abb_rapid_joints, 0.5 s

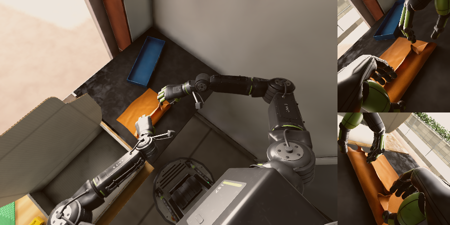R joints 45 60 -66 101 93 -30 -29, 480 -187 66, 11 24 -96, 60 75 26, 37, tips 15 21 124, 21 73 125, 4 73 125, -12 74 121, -28 75 109. L joints 68 23 -98 109 25 -63 85, 436 -48 59, 1 -18 -98, -94 34 -7, 47, tips 15 -16 124, 21 -78 125, 4 -78 125, -12 -79 122, -28 -81 110. Torso joints 452. Base. Camera 257 48 835, 22 -26 -94, -66 -75 5
T_ROB_R: MoveAbsJ [45.4,60.0,-66.2,100.7,92.7,-30.1,-29.1], vmax, fine, tool0;
T_ROB_R: g_MoveTo 37.1;
T_ROB_R: Set_thumb [15.0,20.9,124.3];
T_ROB_R: Set_index [20.6,73.1,125.1];
T_ROB_R: Set_middle [4.0,72.9,125.0];
T_ROB_R: Set_ring [-12.4,73.8,121.2];
T_ROB_R: Set_little [-27.8,75.4,109.1];
T_ROB_L: MoveAbsJ [67.8,23.1,-97.9,108.8,25.2,-62.6,84.9], vmax, fine, tool0;
T_ROB_L: g_MoveTo 47.5;
T_ROB_L: Set_thumb [14.8,-15.7,124.1];
T_ROB_L: Set_index [20.8,-78.3,125.2];
T_ROB_L: Set_middle [4.2,-78.1,125.2];
T_ROB_L: Set_ring [-12.4,-78.8,121.6];
T_ROB_L: Set_little [-27.7,-80.8,109.6];
Set_torso [452.0];
Set_base [0.0,0.0,0.0];

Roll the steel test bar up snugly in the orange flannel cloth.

T_ROB_R: MoveAbsJ [35.2,63.9,-62.5,107.8,65.6,-15.6,1.9], vmax, fine, tool0;
T_ROB_R: g_MoveTo 36.8;
T_ROB_R: Set_thumb [15.2,21.4,124.3];
T_ROB_R: Set_index [20.6,73.1,125.0];
T_ROB_R: Set_ring [-12.3,73.9,121.2];
T_ROB_R: Set_little [-27.7,74.8,109.1];
T_ROB_L: MoveAbsJ [63.9,10.9,-96.4,100.8,22.6,-78.0,92.7], vmax, fine, tool0;
T_ROB_L: g_MoveTo 52.8;
T_ROB_L: Set_thumb [14.7,-13.0,124.1];
T_ROB_L: Set_index [20.8,-80.5,125.2];
T_ROB_L: Set_middle [4.2,-80.8,125.2];
T_ROB_L: Set_ring [-12.4,-81.5,121.6];
T_ROB_L: Set_little [-27.7,-83.0,109.6];
